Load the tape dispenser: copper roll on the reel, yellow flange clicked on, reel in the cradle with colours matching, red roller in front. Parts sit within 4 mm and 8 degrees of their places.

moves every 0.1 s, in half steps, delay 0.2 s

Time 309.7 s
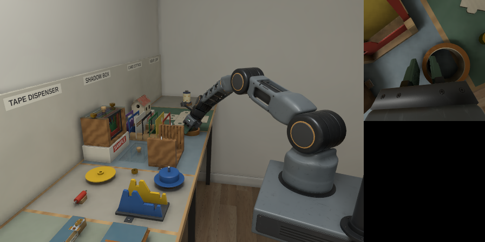C519 R507622558454584530555500584021e565539478

hold
hold
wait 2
R498484484500496500500
R495464466500492498500
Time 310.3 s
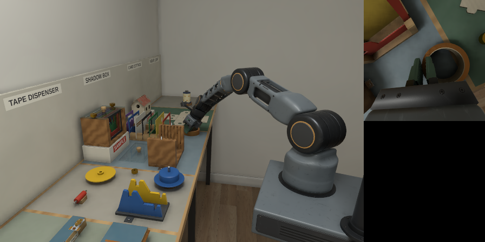C519 R507622558454584529555500584011e565539478

R492438447500490498500
R491424430498486498500
R491414425498484500500
R490414423500484500500
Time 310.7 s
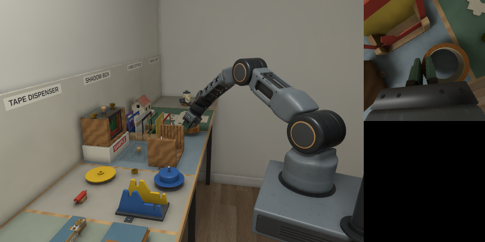C519 R505611548453585526548500588011e565525471

R490416421500484500500
R490418421500484502500
R490420419500482502500
R491426416500484502500
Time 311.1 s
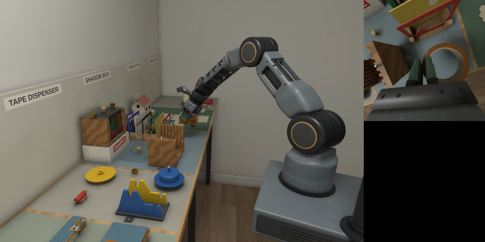C519 R503590529449584519536500593011e569508458

R490430410500484502500
R493434404501482504500
R497448397501482504500
R498462395500482502500
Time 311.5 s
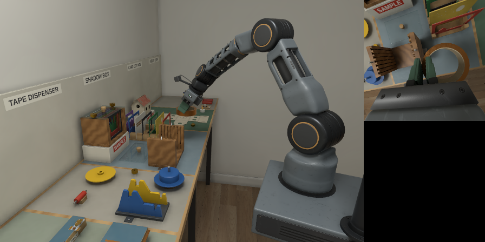C519 R501577511446583514526500597011e575497444

R498478391498484500500
R499492385498484500500
R495498385498482502500
R487500387499482504500
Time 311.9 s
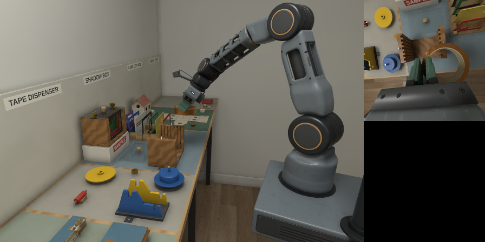C519 R501572488444582507514501599011e581490430

R477500388499482506500
R471500391501480506500
R470512393501480506500
R470530395499482504500
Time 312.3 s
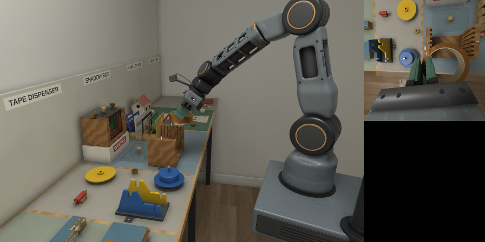C519 R496572460440580498498501600011e586487421

R475552405498484498500
R479570416499484494500
R485580427501486494500
R488584437501488492500
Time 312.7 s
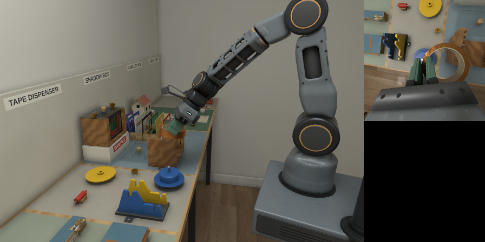C519 R492583442442581491488502599011e581488420

R493574453501492492500
R495558468501494492500
R499538480501494494500
R500522488
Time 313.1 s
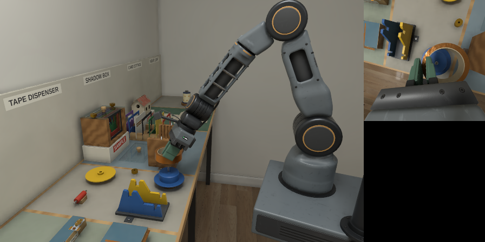C519 R490599432448584488481502598011e569492421

R501510494
R502502498502500500500
hold
hold
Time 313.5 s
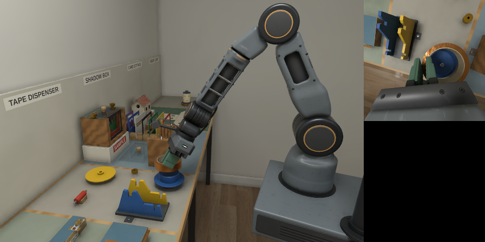C519 R490602430449585488479502598011e567493421

hold
R500508502
R502518502
R502524502
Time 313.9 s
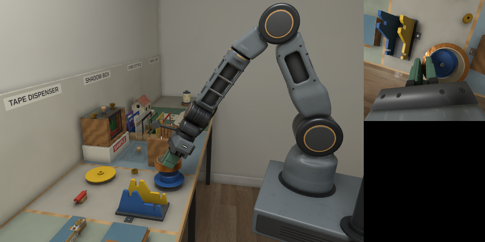C519 R490603430449585488479502598011e566493421

R502526500
R502526500
R500522500
R500516500
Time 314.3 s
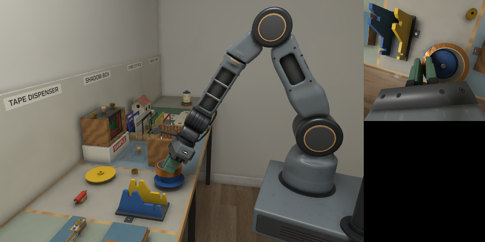C519 R491609430450586488479502598011e562495423

R500510500500500502513
hold
R500500500500500500500
hold
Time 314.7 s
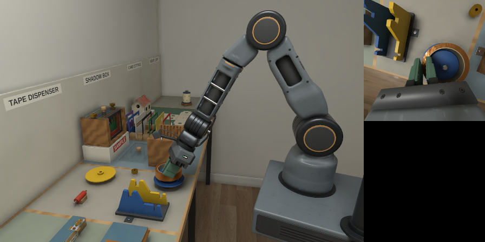C519 R491612430449585488479502598011e560497423

R500500500
hold
hold
hold
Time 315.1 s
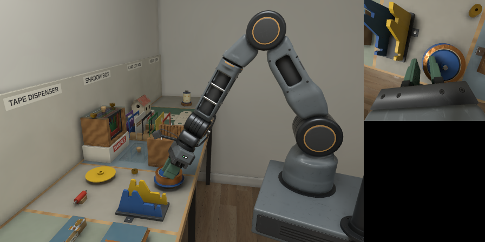C519 R491612430449585488479502598024e560497423

R484490502500502502512
R464480505499502506500
R435480510499504508500
R411488514499504508500
R397494516499504508500
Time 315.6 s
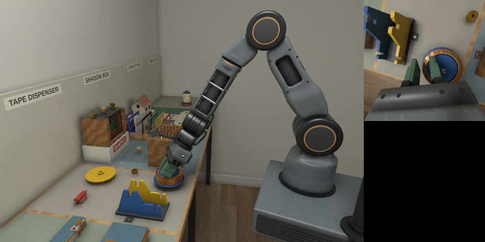C519 R485609430447584488480502598024e558498423

R398496520499506508500
R397496526499506508500
R398496532500506510500
R401498539500506510500
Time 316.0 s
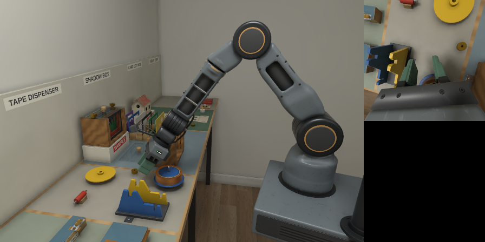C519 R460608435441580490485501599036e547506425

R404498545500506510500
R406500549500506512500
R412502550500506512500
R429506541502506510500
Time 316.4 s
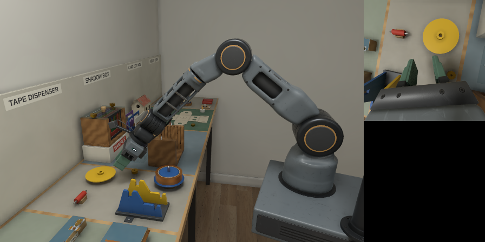C519 R439608444434575492489501599036e537518429

R446508530501504508500
R465508520501504504500
R477508512500502502500
R488506504
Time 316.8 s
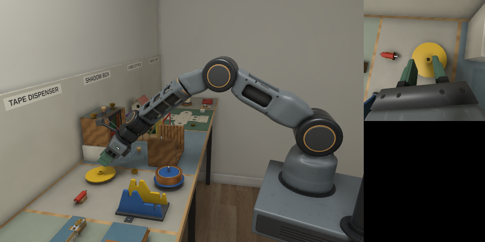C519 R428609450430571494492500600036e532529432

hold
hold
hold
hold
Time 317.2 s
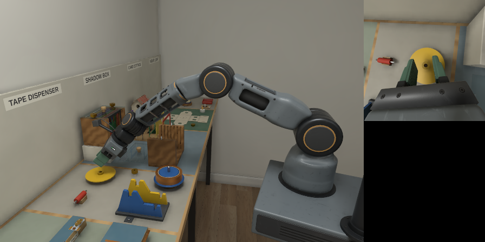C519 R425610451430571495492500600036e531531433

R496514499
R493530497
R489538496
R488534498
R490526500
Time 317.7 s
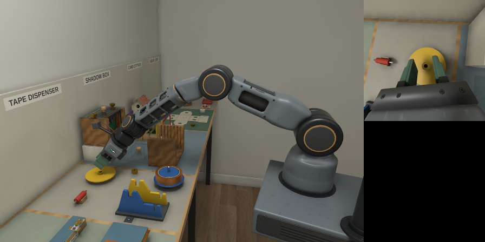C519 R424615450430571495492500600036e529535433

R494518499
hold
R498502500
hold
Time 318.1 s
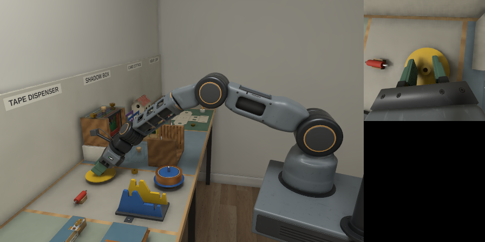C519 R423620450430571495492500600036e527539433

R500500502500500500464
hold
hold
hold
hold
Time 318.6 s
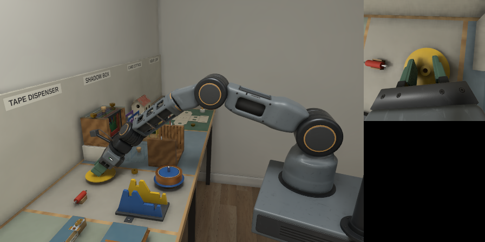C519 R422620450430571495492500600036e527539433

hold
hold
hold
hold
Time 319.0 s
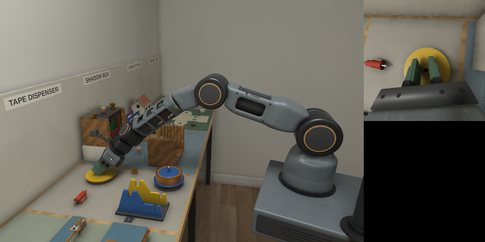C519 R422620450430571495492500600021e527539433

hold
R517488495
R537472492500498498500
R563454490500496498500
R581446488498494498500
R591442484498494500500
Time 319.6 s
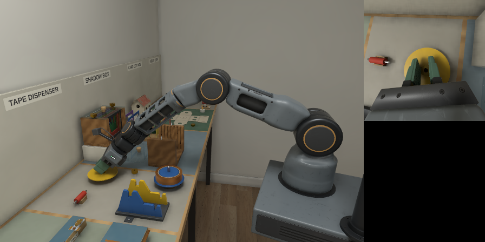C519 R430614449430571494491500600021e532529432

R594444482500492500500
R597452483500492500500
R599458483500494502500
R603470482500494502500
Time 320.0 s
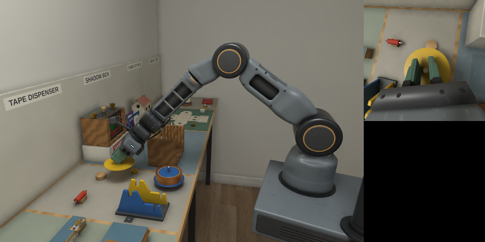C519 R448603446431571491487500599021e545509430

R606484482
R604500482500494500500
R599514483500494500500
R583522485
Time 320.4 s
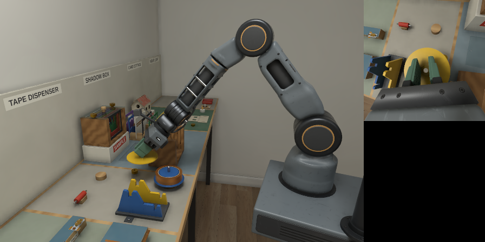C519 R470598443430571488483500599021e559498428

R561526489500496500500
R538522494
R522516497
hold
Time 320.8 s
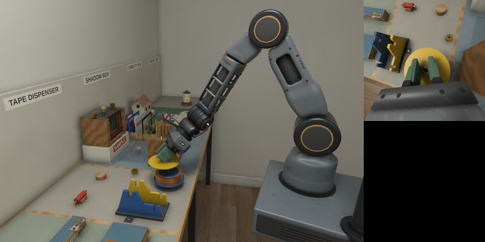C519 R486602440431571486480499598021e564496428

R502502500
hold
hold
hold
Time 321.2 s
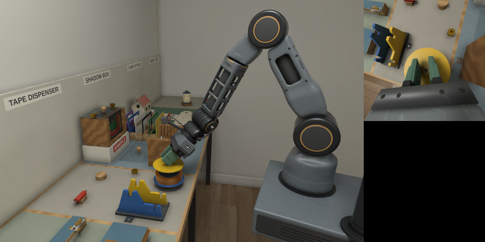C519 R488604440431571486479500598021e563496428

R500502500
R500504500
R500508500
R500510500
R500510500
R500508500
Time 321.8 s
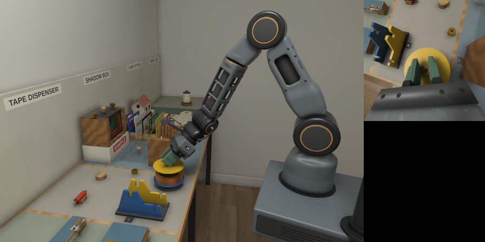C519 R488606440431571486479500598021e562496429

hold
R500502500
hold
hold
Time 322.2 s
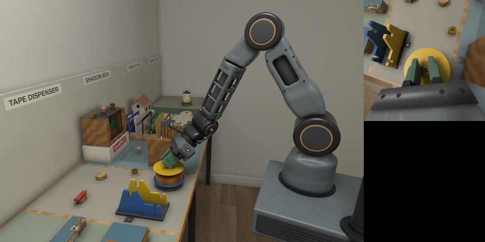C519 R488607440431571486479500598021e561497429

R500510500
R500522502
R500524502
R500520500
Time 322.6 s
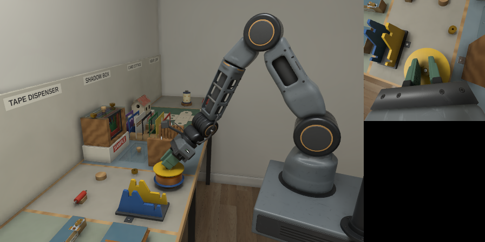C519 R488610440431571485479500598021e559498430

R500518500
R500522500
R500524502
hold
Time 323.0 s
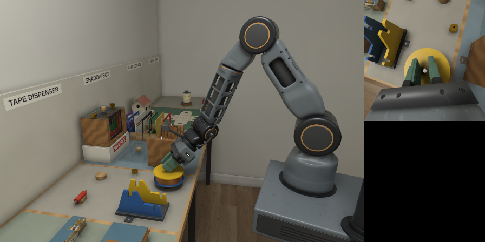C519 R488611440430570485479500598021e558500431

hold
R498512502
R498504502501502496510
R500500502
hold
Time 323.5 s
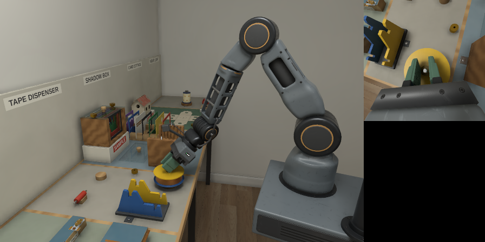C519 R488611440430570485479500598021e558499431

hold
R500498500502498500514
R500490500507490505500
R504478501516482514500
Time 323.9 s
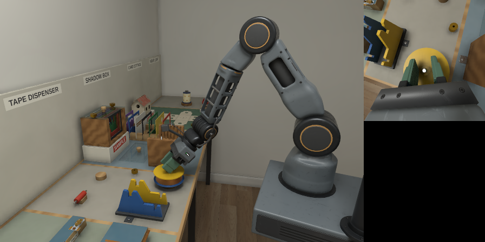C519 R488611440431571486479500598035e559499431

R514468502528470522500
R522462501536460527500
R533468501539456530500
R540480500540456534500
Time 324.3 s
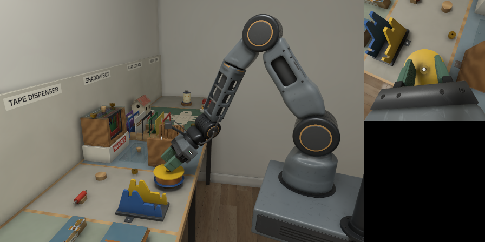C519 R490605440425564483463481591045e563497431

R544494497536458535500
R542500498534460537500
R540504498532466540500
R540506498533472542500
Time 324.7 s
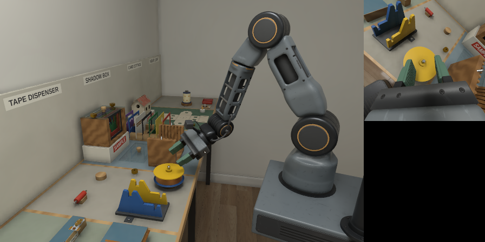C519 R500602440417548472446443562045e565497437

R538510496531478544500
R534516499531486546500
R524524498531498544500
R514532498531510542500
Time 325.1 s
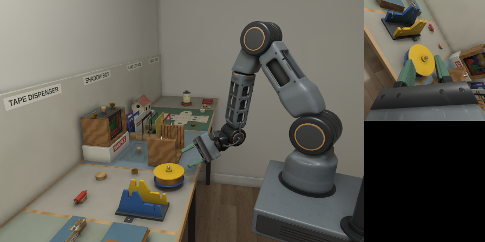C519 R508604439410527466461416537045e561506449

R502534500531520534500
R494534503530528526500
R492532501529532520500
R492528501526530514500
